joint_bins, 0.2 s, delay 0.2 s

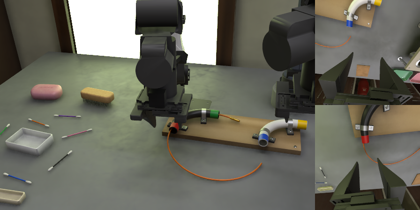R joints 11 -6 121 63 90 5, 264 -255 75, 5 2 -100, -11 99 1, 52. L joints 48 29 65 88 90 49, 277 13 135, -2 4 -100, -1 100 4, 75. Camera 867 -70 493, -81 -28 -51, -30 95 -5

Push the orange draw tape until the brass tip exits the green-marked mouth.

127 130 120 139 128 128 177 128 128 128 128 128 128 255
